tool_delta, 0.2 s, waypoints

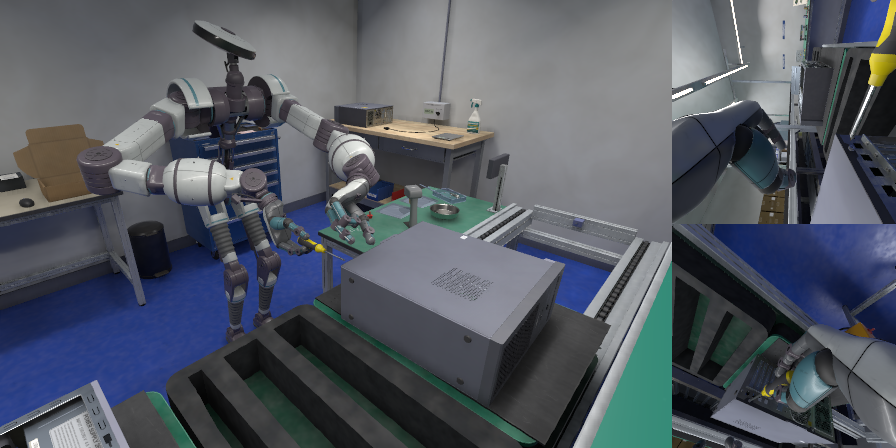R -92 483 947, 77 1 -63, 4 100 6, 14, tips 22 40 153, 34 73 154, 9 75 154. L 52 388 781, 38 48 -79, 76 32 56, 24, tips 21 -27 153, 22 -89 155, 9 -54 93. Base. Camera 1496, 0 41 91, 100 1 0

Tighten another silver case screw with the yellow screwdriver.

R495499502493503452487t501519494i498489496m500491497 L499500500500500500499t500500500i500500500m500500500 B500500500
